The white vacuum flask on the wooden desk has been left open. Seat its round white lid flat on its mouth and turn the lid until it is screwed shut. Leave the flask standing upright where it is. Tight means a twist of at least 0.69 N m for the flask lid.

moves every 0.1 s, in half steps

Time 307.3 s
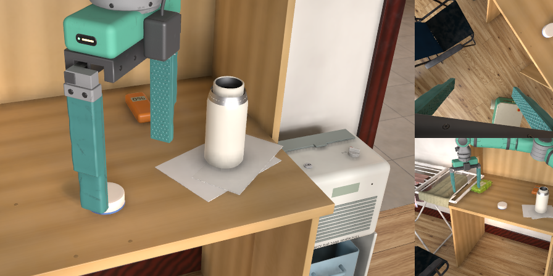C531 R484584373500600500538500592128e555523438

R500500500500500500472
R496508512
R492520529501498503500
R487534552
R483544565501498503500
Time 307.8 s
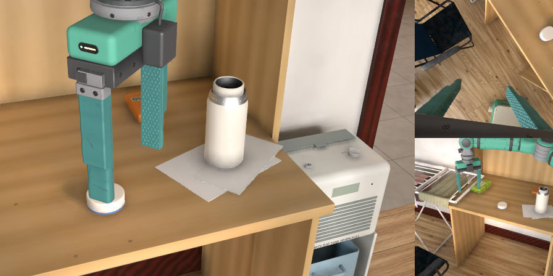C531 R482590381499600501537500593100e556526443

R479554577501498503500e510524552
R479558581501496503500e512526556
R478560588501496503500e512530556
R478560588500496504500e514532552
R476560587e514532547
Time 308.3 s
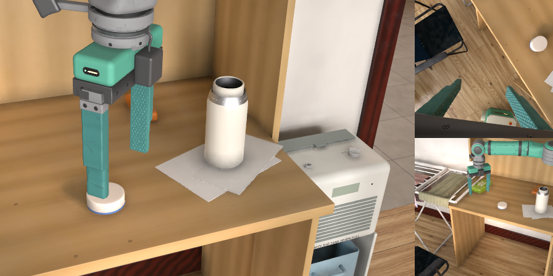C531 R476606404496600501534501594100e559534457

R476560587503498504500
R475560588503498504500
R476560587500496504500
R478562588502496505500
R478560588e512530529
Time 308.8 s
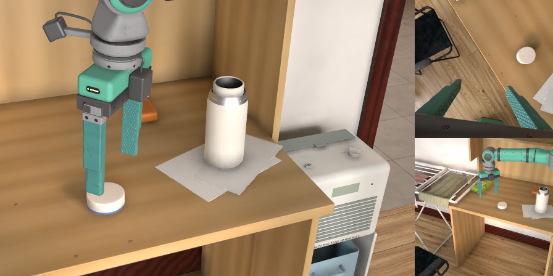C531 R470622428492600502531501595100e562544468

R476560587503498504500e512528522
R476560587e511534519
R477562585501496503500e510538516
R476562587502496505500e507538513
R478562588e505538507
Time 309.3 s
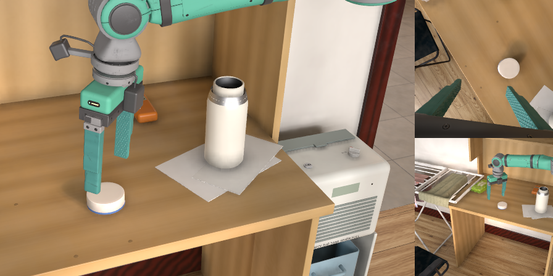C531 R464639452490599503529501596100e565554472

R477562585503498504500
R479558577502496505500
R483552565502496505500
R486540554
R488530537503500504500
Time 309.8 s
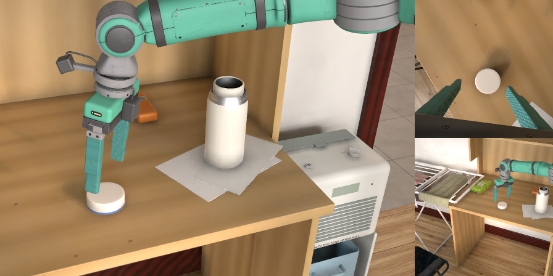C531 R460653470487599503526501596100e564564469

R494518521
R496506507502498501500
R498500499
hold
hold
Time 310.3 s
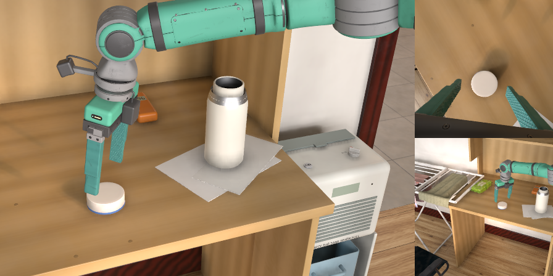C531 R459655472486599504525500597100e564566468

R500510500
R501530503
R502548501
R501556503499502497500
R497550501
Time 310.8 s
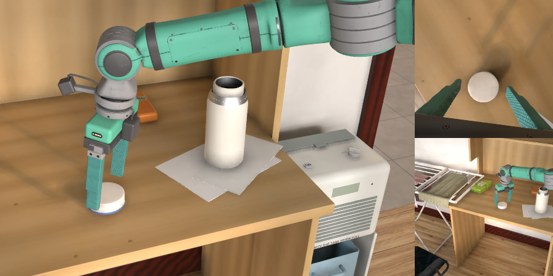C531 R459664472487599503526500597100e562571463

R498538499
R501520498
R500508500
R496500503500500500500
R497498505500500500460
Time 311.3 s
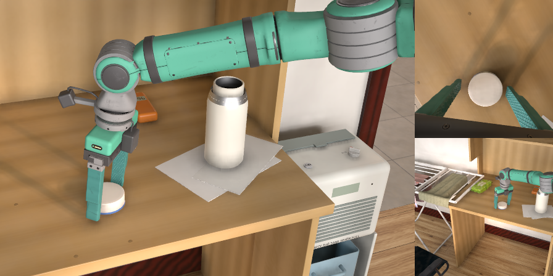C531 R459669472487599503526500597100e561574457

R498500504501500498460
R499500502500500500460
hold
R503496504500500500500
R503498499500500500460
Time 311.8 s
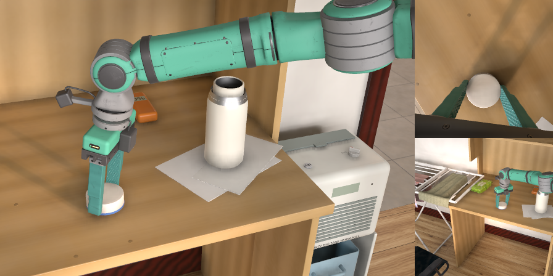C531 R459669472488599503526500597070e560574455

R506498501500500500490
R501500498500500500490
R496500491500498500490
R496500494
R498500495
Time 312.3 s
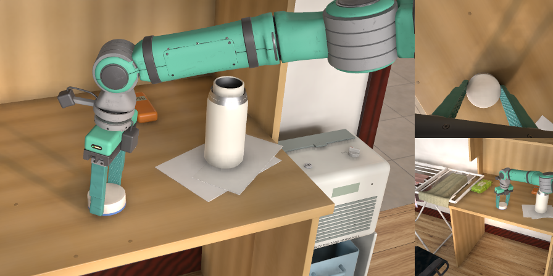C531 R459669471488599503525500597070e560575456

R498500499
R500498504
R500498504
hold
R501500503
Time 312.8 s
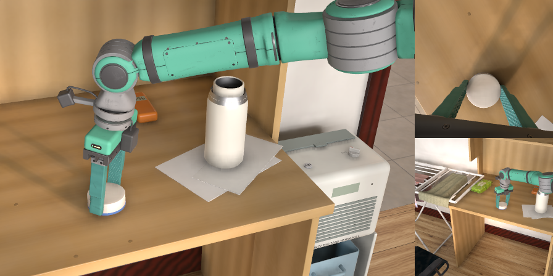C531 R459669472488599503526500597070e560574455

hold
R502486501500494500500
R504464500501482498500
R510440507499472497500e514458556
R520424510499466497500
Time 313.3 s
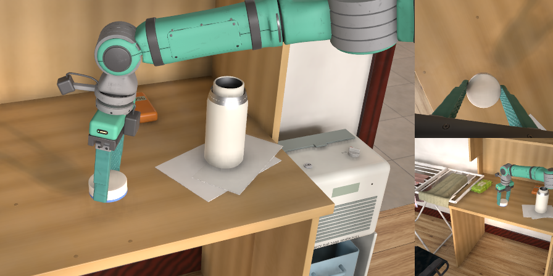C531 R460660473488599502511499599070e562570463

R529410519499464497500
R533404519497462496500
R536400523499462497500e535442565
R539402524499462497500e536442561
R546410532499462497500e543448562
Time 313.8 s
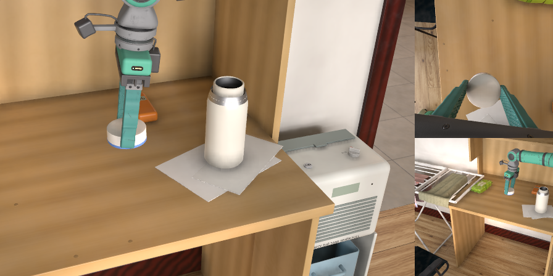C531 R470634479490599498475499597070e572555483

R556420540499462497500e553456565
R569432546498462499500e561462569
R575442551498462499500e569468568
R579454556498462499500e572476566
R583464558498462499500e575484560
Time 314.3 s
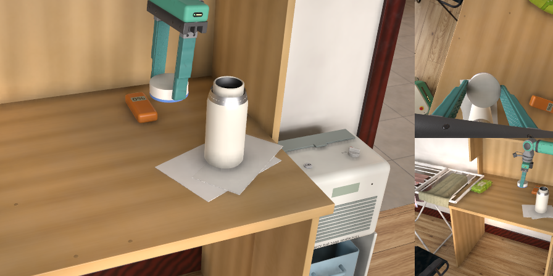C531 R489618493491599495443499582070e590545502

R585472558496464498500e577488557
R587478559498464499500e579492551
R579486556498462499500e574496544
R570490549497462501500e563500534
R554492539497466501500
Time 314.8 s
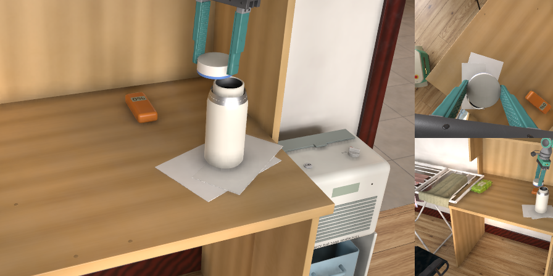C531 R510613507493599490418500557070e610543516

R539496529500474500500
R523500516500484500500
R512500506
R502500501500498500500
hold
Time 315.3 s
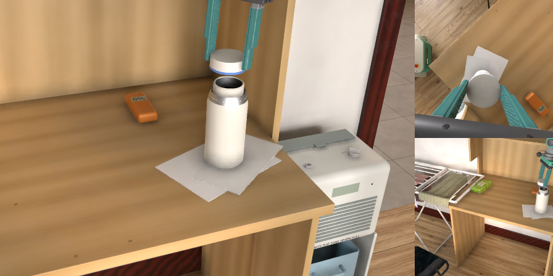C531 R515613510494599489412500548070e616544518

hold
R501506503
R502518510
R504528513
R504534513
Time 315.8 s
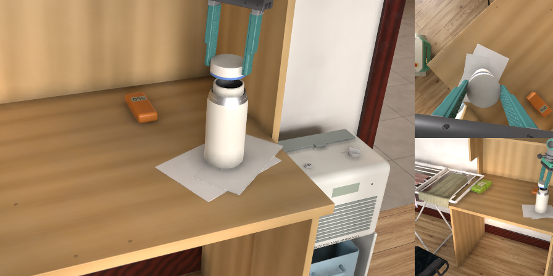C531 R515618512494599489412500548070e616546518

R504532509e502512501
R502524505
R499518502
R500520500
R500522500
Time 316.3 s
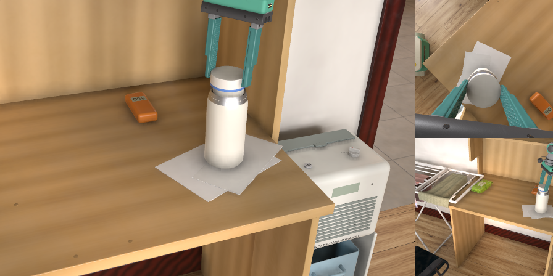C531 R515624513494599489412500548070e617549518

R500520500
R500514500
hold
hold
R500500500500500500500
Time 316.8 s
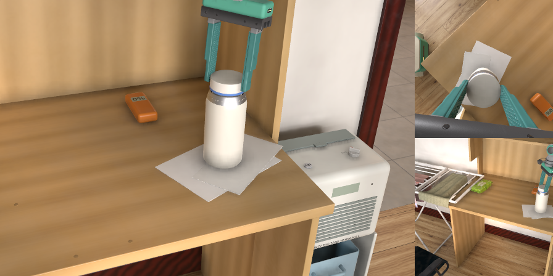C531 R515626513493599489412500548070e617551518

hold
hold
hold
hold
R500500500500500500513
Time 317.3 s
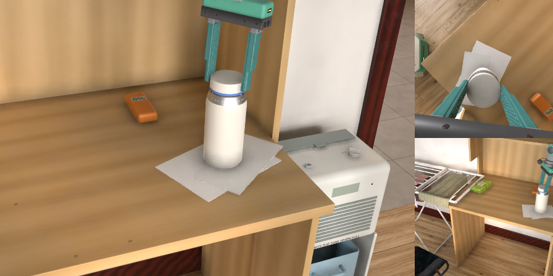C531 R515626513493599489412500548070e617551518

hold
hold
hold
R500492500504500497500
R501478503510500494500
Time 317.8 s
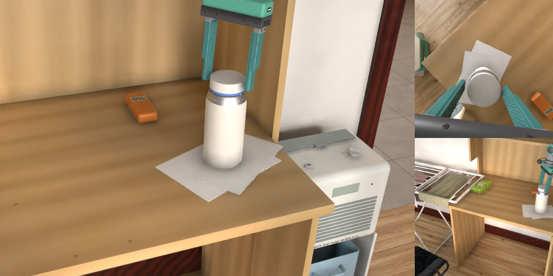C531 R515625513495599491412500548083e616551518

R501468503513500491500
R501470503515500492500
R499480502512484495470
R500492500506452496500e491488495
R500498500503426499500e496494498
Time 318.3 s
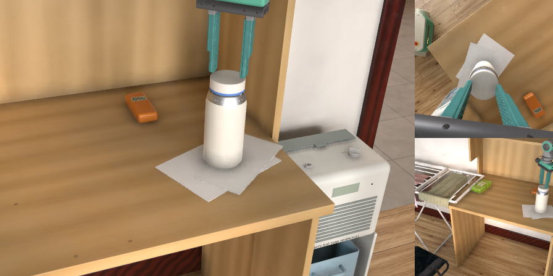C531 R515620514500600500403500526053e612544516

R500500500500416500500
R500500500500416500500e500504500
R498500499500416500500
R500502500500432500500
R500512500500466500500e502504501
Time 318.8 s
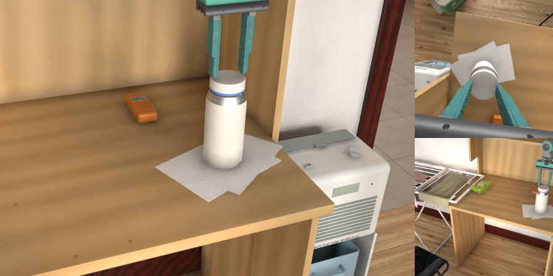C531 R515620514500600500409500458053e612545516

R500518500
R501522498
R503526499
R503534499
R503540499
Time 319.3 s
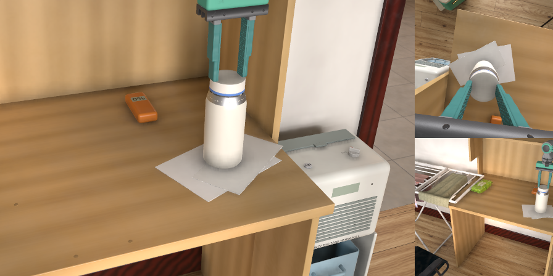C531 R515622514500600501410500457053e612546516

hold
hold
R503540499498528499500
R503542499498560499500e504518502
R503542499500586500500e504516502
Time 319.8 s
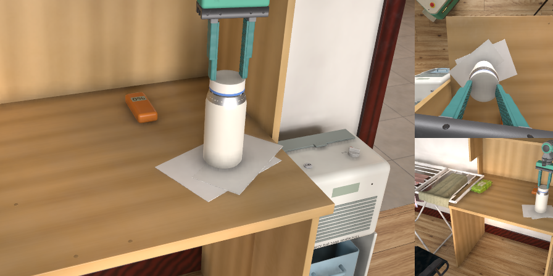C531 R515622514500600500401500484053e612546516

R503544499500602500500e504518502
R503544499498610499500e504520502
R503544499498612499500e504522502
R503546499500614500500e505522503
R503546499500614500500e504520502
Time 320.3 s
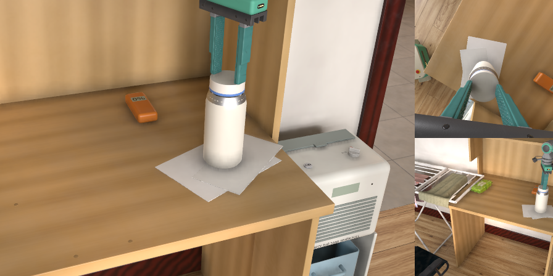C531 R515622514500600500435500576053e612546516

R503548499500612500500e504522502
R503548499500612500500e504522502
R503548499500614500500e504522502
R504550497500614500500e502522501
R504550497498612499500e502522501
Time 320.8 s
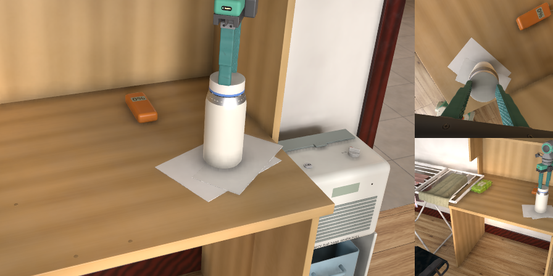C531 R515622514500600500532500595053e612545516

R503550499498612499500e502524501
R503552499498612499500e502524501
R504552497498612499500e502524501
R504552497498614499500e502526501
R503554499498614499500e504526502
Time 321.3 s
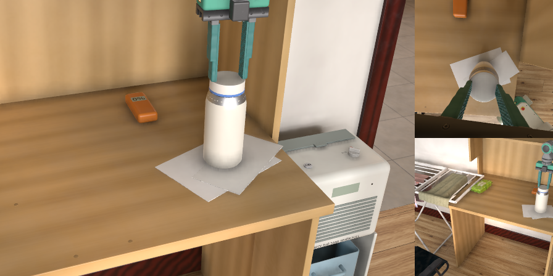C531 R515622514500600500598500520053e612544516

R503554499500612500500e504526502
R503554499500610500500e504526502
R503556499499594502500e505526503
R503556499499574502500e505526503
R503556499500542500500
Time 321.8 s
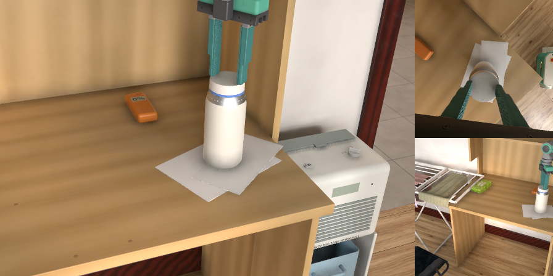C531 R515623514500600500581500442053e612544516

R503556499500516500500
hold
hold
R503558499500510500500
R503560499500522500500
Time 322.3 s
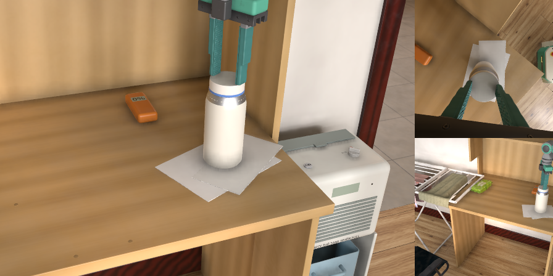C531 R515623514500600500577500436053e611544516

R503562499500528500500
R503562499500532500500
R503562499500532500500
R503562499500528500500e505524503
R504562500500524500500
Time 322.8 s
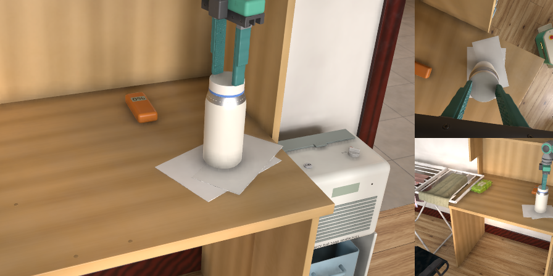C531 R515623514500600500560500420053e611544516

R504562500500520500500
R504562500500516500500
R504562500500512500500
R504562500500510500500
hold
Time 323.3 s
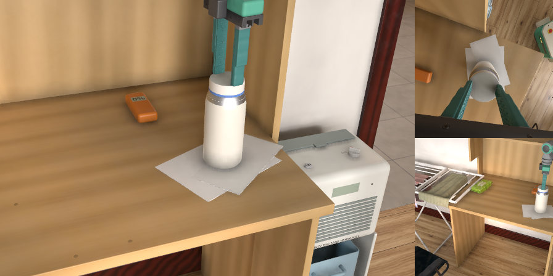C531 R515623514500600500555500416053e612544516

hold
R502532501
R500502500500506500540
R501476498500504500540e502484501
R499452493500502500540e501468498
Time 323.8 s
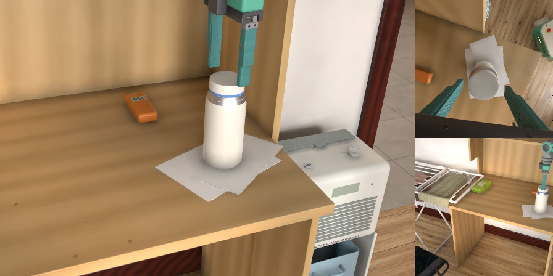C531 R515619513500600500554500416093e612543516

R497436470500500500535e497460496
R495434444500498500500
R493440425500496500500
R494450419500496500500
R496462424500496500500e484472487
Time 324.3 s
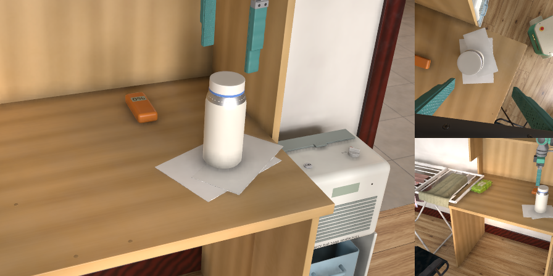C531 R514604496500600500556500417128e610534514

R497468436500496500500e484474487
R496474451e488484489
R497482465498498499500e490490493
R500492482
hold
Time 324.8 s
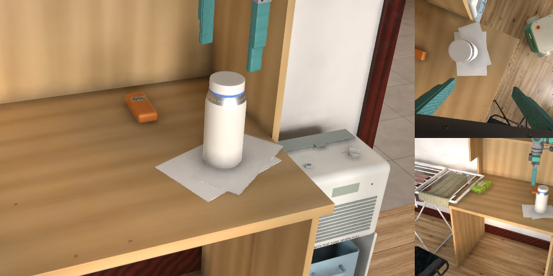C531 R514599486500600500558500418128e607529512

R500500500
hold
hold
hold
hold
